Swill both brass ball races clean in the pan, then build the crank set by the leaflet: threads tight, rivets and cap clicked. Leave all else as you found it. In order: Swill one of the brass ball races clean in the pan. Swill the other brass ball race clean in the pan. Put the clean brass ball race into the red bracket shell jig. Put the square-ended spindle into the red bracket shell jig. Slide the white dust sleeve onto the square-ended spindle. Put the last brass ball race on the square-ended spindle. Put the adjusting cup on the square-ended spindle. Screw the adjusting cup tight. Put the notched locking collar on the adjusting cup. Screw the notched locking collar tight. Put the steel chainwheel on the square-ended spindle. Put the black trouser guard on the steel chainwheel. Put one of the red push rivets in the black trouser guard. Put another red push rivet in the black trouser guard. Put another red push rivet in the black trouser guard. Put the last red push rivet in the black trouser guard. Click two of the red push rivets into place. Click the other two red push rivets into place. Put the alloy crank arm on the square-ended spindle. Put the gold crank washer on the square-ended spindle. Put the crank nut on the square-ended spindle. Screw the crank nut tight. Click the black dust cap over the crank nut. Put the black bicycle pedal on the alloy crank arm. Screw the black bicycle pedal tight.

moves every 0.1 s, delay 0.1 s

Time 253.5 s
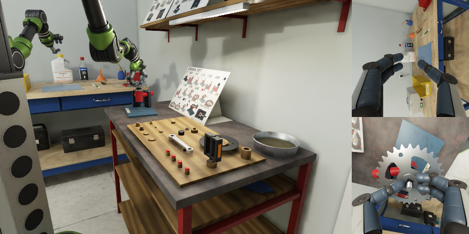C518 R442552573503600500432502426021t500480629i512518631m488519631e426500473 L318495600498530595500595470030t500524645i512477646m488477646e320511482

R501505498
R501506498
R500506499
R500505499
R500503499
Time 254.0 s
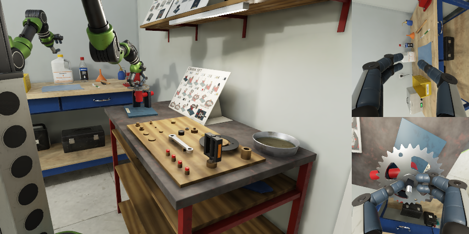C518 R442555573503600501432503427021t500480629i512518631m488519631e426500473 L318495600498530595500595470030t500524645i512477646m488477646e320511482

R500498498
hold
hold
hold
hold
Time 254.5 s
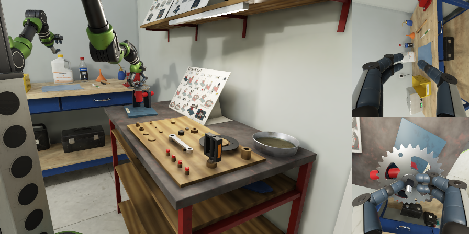C518 R442555573503600500432502427021t500480629i512518631m488518631e426500473 L318495601498530595500595470030t500524645i512477646m488477646e320511482

hold
R501499498t500505498i500495498m500496499
R501499499t500500499i500499500m500499500
Rt500498500i500502500m500502500
Rt500497500i500503500m500503500
Rt500496500i500505500m500505500
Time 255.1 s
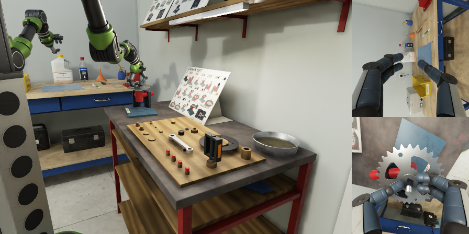C518 R442555573503600500432503426024t500479629i512519631m488520631e426500473 L318495600498530595500595470030t500524645i512477646m488477646e320511482

Ri500505500
hold
Rt500499501
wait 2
R503492495500503500500
R507485490500506500500
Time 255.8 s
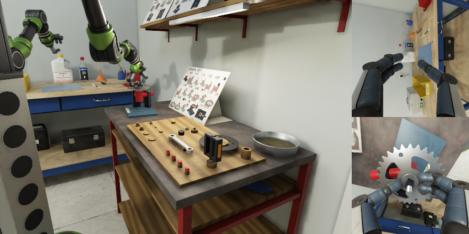C518 R442555573503600500432503427031t500475630i512524631m488523631e426500473 L318495600498530595500595470030t500524645i512477646m488477646e320511482

R516482481500512500500
R524485472500518500500
R530490465500522500500
R533494463501524500500
R534498462500525500500
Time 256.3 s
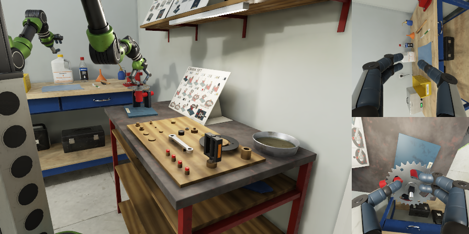C518 R450549564503600500419503442031t500475630i512524631m488524631e428503467 L318495600498530595500595470030t500524645i512477646m488477646e320511482

R534501462500525500500
R533502462500525500500
R533504462500525500500
R533504462500525499500
R533505462499525499500
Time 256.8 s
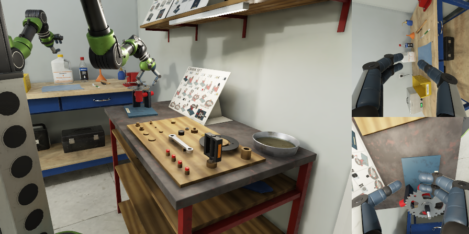C518 R463550549503600500404503474031t500475630i512524631m488524631e431507459 L318495600498530595500595470030t500524645i512477646m488477646e320511482

R533505462499525499500
R534506462500525500500
R533507462500525500500
R534507461500525500500
R533507461499525500500
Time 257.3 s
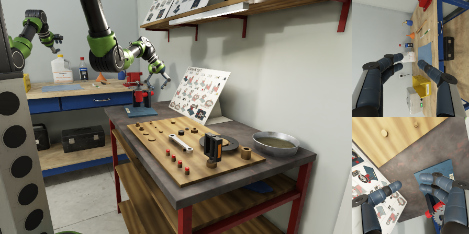C518 R476552534503600499400503509031t500475630i512524631m488524631e434509453 L318495600498530595500595470030t500524645i512477646m488477646e320511482

R533508462500525499500
R533509462500525499500
R533509462500525499500
R533508462499525500500
R533509462499525500500
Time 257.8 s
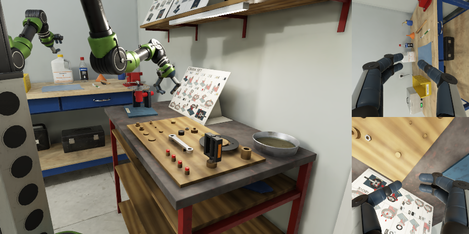C518 R490556518503600498410503543031t500475630i512524631m488524631e437510448 L318495600498530595500595470030t500524645i512477646m488477646e320511482

R533509462499525500500
R533510462500525499500
R533510462500524499500
R533510461500524499500
R533511461499525500500
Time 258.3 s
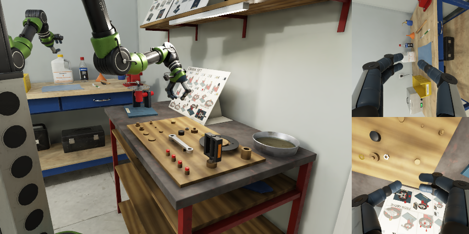C518 R503560503502600497430504571031t500475630i512524631m488524631e441510446 L318495600498530595500595470030t500524645i512477646m488477646e320511482

R533511462499525500500
R533511462499525500500
R533511462500525499500
R533511462500525499500
R532512462500525499500
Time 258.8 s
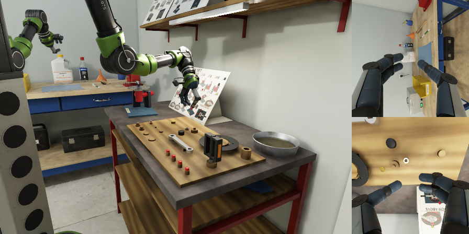C518 R516565487501600496459504591031t500475630i512524631m488524631e448509445 L318495600498530595500595470030t500524645i512477646m488477646e320511482

R533512463499525499500
R532513462499525500500
R532513463499525500500
R531513463500524500500
R530513465500524499500
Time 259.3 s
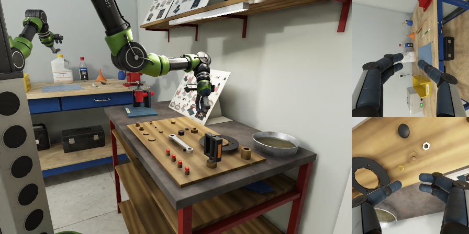C518 R529570472499600495494505600031t500475630i512524631m488524631e458505445 L318495600498530595500595470030t500524645i512477646m488477646e320511482

R528513467500525499500
R526513469499525499500
R524513472499525500500
R523514473500524500500
R521514475500523500500
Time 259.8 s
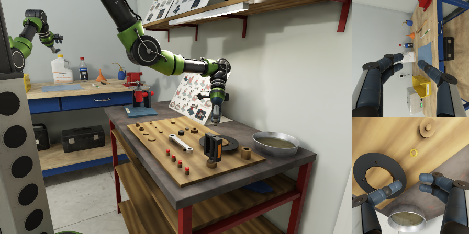C518 R541576460498600495528505596031t500475630i512524631m488524631e472499444 L318495600498530595500595470030t500524645i512477646m488477646e320511482

R518515478500520500500
R514515483500515499500
R508510489500509499500
R503505494
R500500498500502500500
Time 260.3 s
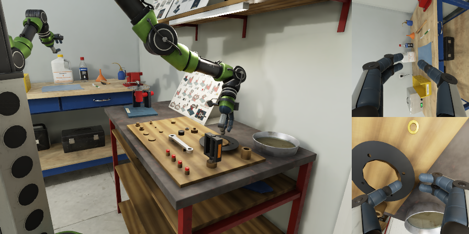C518 R547582452497600496550505587031t500475630i512524631m488524631e483491444 L318495600498530595500595470030t500524645i512477646m488477646e320511482

R498499499
hold
hold
R498500500
R497501501500499500500
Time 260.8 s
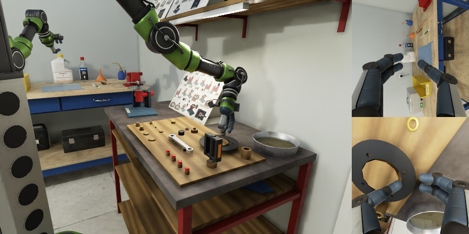C518 R547583452497600496551505586031t500475630i512524631m488524631e483491444 L318495600498530595500595470030t500524645i512477646m488477646e320511482

R496503502
R496504503
R496504502
R497505501
R498506499
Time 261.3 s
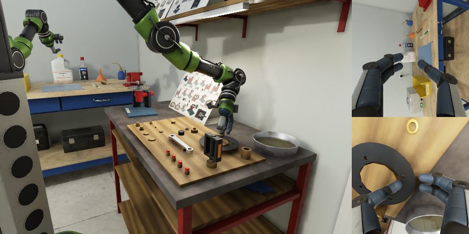C518 R546585453497600496550505587031t500475630i512524631m488524631e484490445 L318495600498530595500595470030t500524645i512477646m488477646e320511482

R499506499
R499505499
hold
R499498499
R498498499t500498501
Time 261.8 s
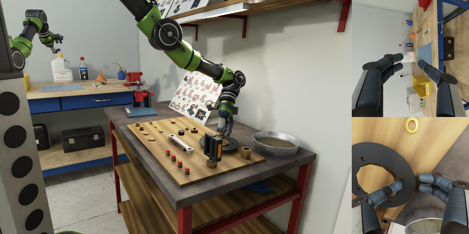C518 R546586453497600495550506586030t500476629i512524631m488524631e486488445 L318495600498530595500595470030t500524645i512477646m488477646e320511482

hold
Rt500498500
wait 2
Rt500504501i500494500m500495500
hold
Rt500504501i500494500m500495500
